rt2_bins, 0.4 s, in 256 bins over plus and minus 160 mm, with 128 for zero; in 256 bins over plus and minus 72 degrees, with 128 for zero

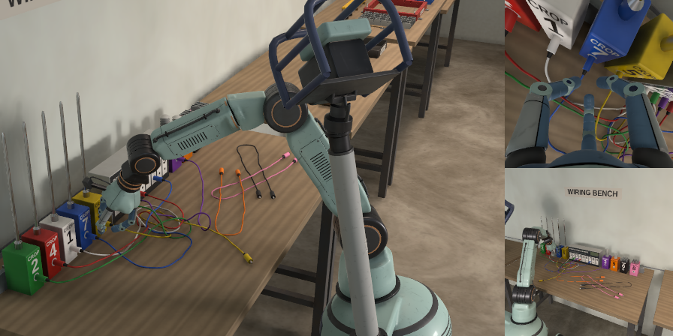R 576 208 77, 46 -1 -89, -3 -100 -1, 27, tips 0 -22 146, 19 11 146, -18 11 146. Base. Camera -301 1491 1005, 32 -84 -45, -93 -37 3

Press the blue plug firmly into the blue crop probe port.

0 132 132 124 127 128 129 203 128 128 128 128 128 129 127 129 129 128 128 128
